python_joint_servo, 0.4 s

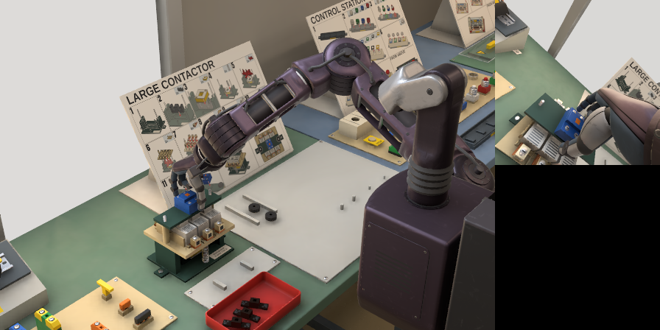R joints 119 10 -117 97 77 -63 92, 539 51 137, 1 0 -100, 100 -1 1, 40, tips 13 3 105, 13 75 106, 6 36 60, -8 34 51, -19 33 47. Torso joints 606. Base. Camera -394 896 979, 58 -63 -52, -74 -67 -1
arm.servo_j([2.077, 0.176, -2.048, 1.686, 1.342, -1.100, 1.610])
arm.gripper.move(0.040)
arm.move_thumb(0.013, 0.003, 0.105)
arm.move_index(0.013, 0.075, 0.106)
arm.move_middle(0.006, 0.036, 0.060)
arm.move_ring(-0.008, 0.034, 0.051)
arm.move_little(-0.019, 0.033, 0.047)
torso.move(0.606)
base.move(0.000, 0.000, 0.000)

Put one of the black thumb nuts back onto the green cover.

arm.servo_j([2.114, 0.226, -2.025, 1.701, 1.383, -1.104, 1.536])
arm.gripper.move(0.028)
arm.move_thumb(0.013, 0.011, 0.105)
arm.move_index(0.013, 0.069, 0.106)
arm.move_middle(0.006, 0.036, 0.062)
arm.move_ring(-0.008, 0.034, 0.055)
arm.move_little(-0.017, 0.032, 0.050)
